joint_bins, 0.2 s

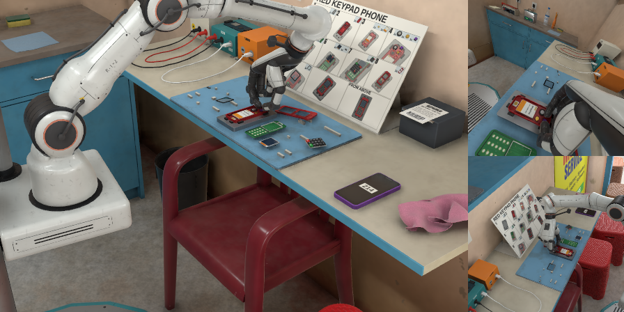R joints 0 43 67 -6 107 -132, 633 86 26, -23 -16 -96, -14 98 -13, 2, tips 24 48 155, 26 81 157, 9 62 98, -14 58 86, -31 57 78. Torso joints 449. Base. Camera -131 -1332 791, 37 79 -49, 90 -44 -2

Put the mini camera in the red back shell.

128 128 128 128 128 128 10 128 128 128 128 128 128 128 128 128 128 128 128 128 128 128 128 128 128 128
